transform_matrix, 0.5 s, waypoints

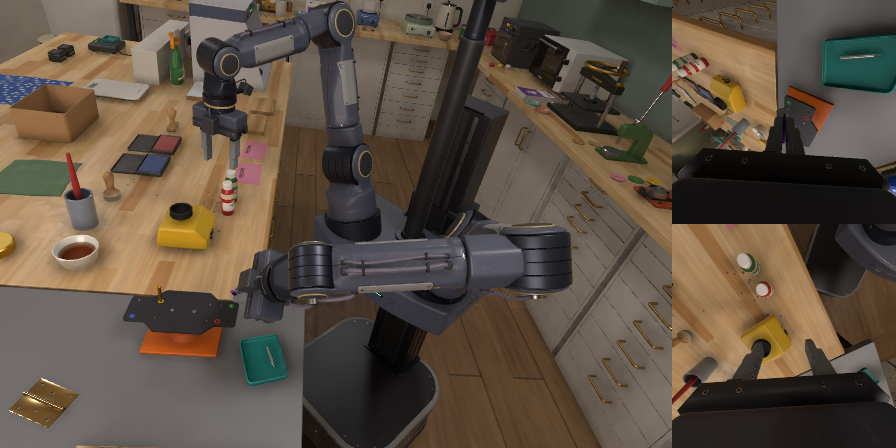R 381 -310 214, 1 0 -100, -37 93 0, 60. L 533 0 124, 7 -67 -74, 62 61 -49, 5. Camera 848 453 702, -62 -52 -59, -71 69 14
right matrix: -0.927 -0.375 0.005 0.381 -0.375 0.927 0.003 -0.310 -0.006 0.000 -1.000 0.214; gripper: 0.060
left matrix: -0.784 0.617 0.071 0.533 0.421 0.613 -0.669 0.000 -0.456 -0.494 -0.740 0.124; gripper: 0.005

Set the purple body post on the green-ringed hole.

right matrix: -0.927 -0.375 0.005 0.381 -0.375 0.927 0.002 -0.310 -0.006 0.000 -1.000 0.214
left matrix: -0.274 0.946 0.175 0.530 0.694 0.321 -0.645 -0.021 -0.666 -0.056 -0.744 0.114; gripper: 0.000
